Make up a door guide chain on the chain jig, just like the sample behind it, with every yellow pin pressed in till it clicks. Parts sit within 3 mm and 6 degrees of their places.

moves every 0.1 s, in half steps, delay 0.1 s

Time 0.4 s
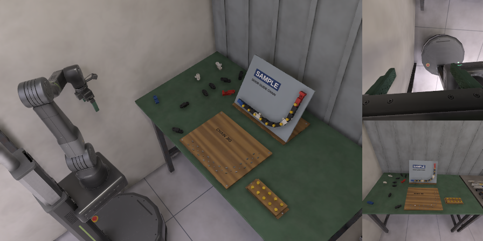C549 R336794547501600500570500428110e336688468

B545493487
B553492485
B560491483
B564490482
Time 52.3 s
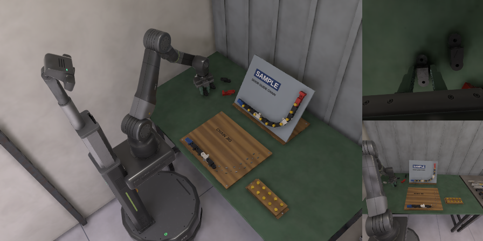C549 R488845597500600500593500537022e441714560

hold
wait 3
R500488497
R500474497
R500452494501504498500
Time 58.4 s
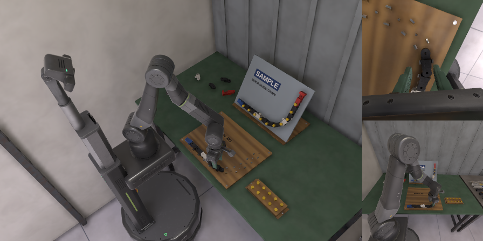C549 R497834464500600500448500415046e450701491

R515494602
R519498622500496500500
R520500630500496500500
R519500632500496500500
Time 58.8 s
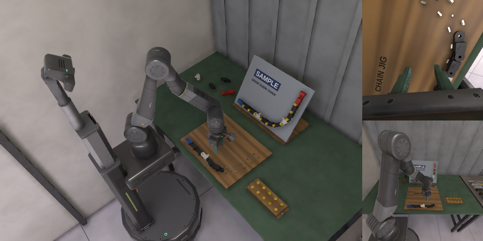C549 R500833487500600499450499414046e448699502

R520500633501496498500
R520500633503494500500
R520500633503492500500
R520498633503492500500
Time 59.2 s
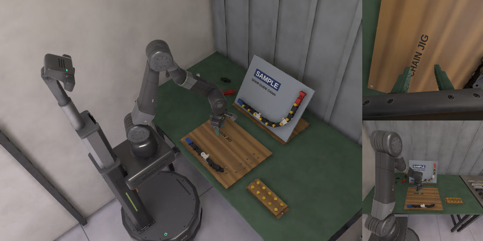C549 R505833518500600499454499411046e449701518

R522498634501492498500
R520500633500492500500
R520500633502492501500
R521498632503492500500
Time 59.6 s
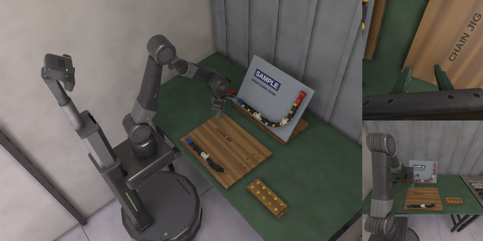C549 R509833547500600499459499409046e450705532

R521498632503492500500
R521498632501492498500
R521500632501492498500
R521500632503494500500
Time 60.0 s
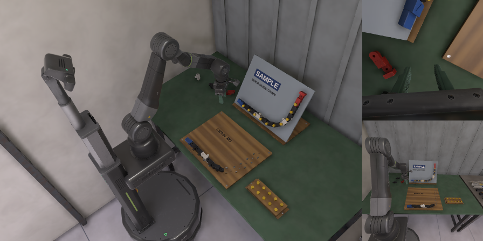C549 R514833575500600499464499407046e452712546

R521500632502496501500
R520498630500496500500
R518500626501496498500
R518504618503496500500
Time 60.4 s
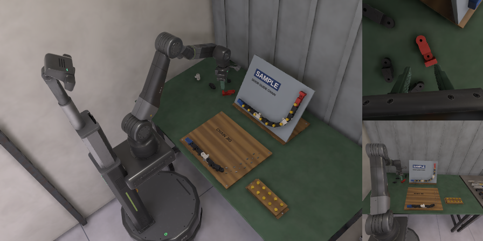C549 R518833600500600499467499406046e454719557

R515514597
R513524571
R506524542
R503518518
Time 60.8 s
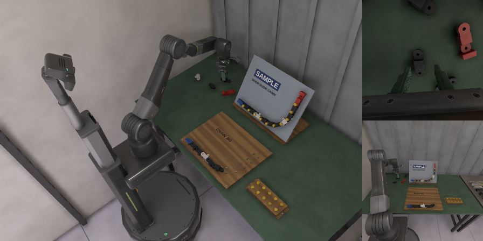C549 R520837619499600499468499405046e457731569

R502508504501498498500
hold
hold
hold
hold
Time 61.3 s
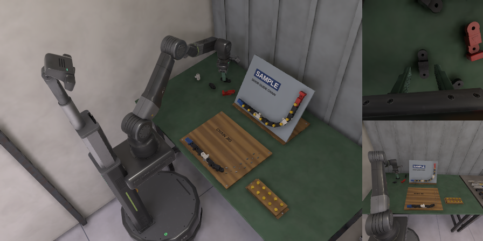C549 R521839621500600500469500405046e457734571

R498498496
hold
R498498496
R500498497
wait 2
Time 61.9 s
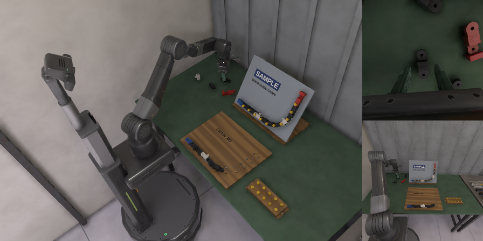C549 R521839620500600500469500405046e457734570

R500512497
R501526496500502500484
R501530496
R500522497
R500510497
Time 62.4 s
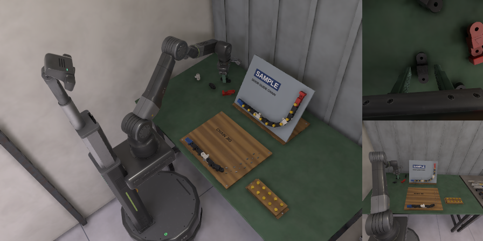C549 R521844620500600500468500405042e459736571

hold
hold
R498498499500500500482
hold
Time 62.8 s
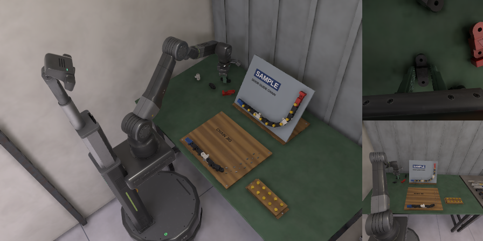C549 R521845620500600500468500405022e459737572

hold
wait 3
R500488500
R500474497
R498452493
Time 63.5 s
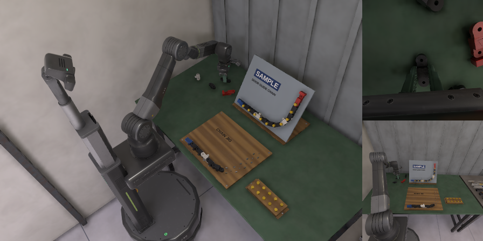C549 R521843620500600500468500405021e458736571

R495440485
R487446466500498500500
R478462439
R470478409
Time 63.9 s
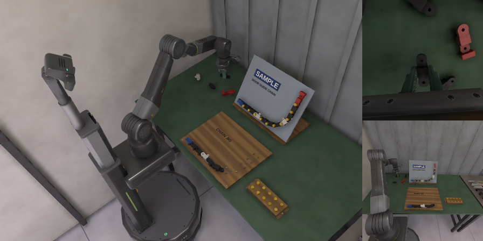C549 R520834617500600500469500405021e456729567

R467490388500498500500
R465498375
R464500369500498500500
R467498366500496500500
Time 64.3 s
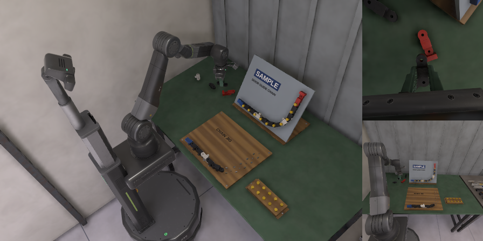C549 R513831591500600500470500405021e450713551

R470498366499496502500
R473498366499496502500
R474500367497496500500
R478498366498494499500
